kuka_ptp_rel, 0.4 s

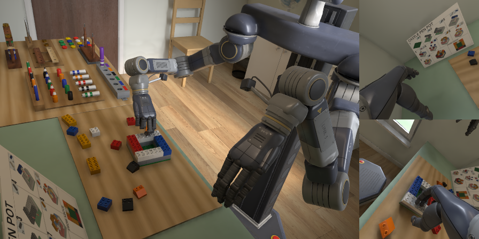R joints 80 55 -77 95 86 -89 -64, 402 -301 67, 0 -5 -100, 27 96 -5, 31, tips 15 20 124, 23 66 124, 6 67 123, -10 40 66, -22 39 59. L joints 20 66 -28 96 27 -115 22, 545 188 288, 0 0 -100, -100 0 0, 96, tips 15 12 123, 21 -106 124, 4 -106 125, -13 -107 122, -28 -104 102. Torso joints 514. Base. Camera 962 394 718, -61 -57 -55, -74 66 12

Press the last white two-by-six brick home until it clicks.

R: PTP_REL {A1 -1.15, A2 3.96, A3 3.06, A4 0.34, A5 3.70, A6 -2.18, A7 1.87}
R: GRIP(51.6)
R: SET_index({index_x 0.6, index_y 4.8, index_z -0.6})
R: SET_middle({middle_x 0.2, middle_y 4.1, middle_z 0.4})
L: PTP_REL {A1 0.24, A2 -0.08, A3 0.20, A4 0.68, A5 0.17, A6 -0.41, A7 0.02}
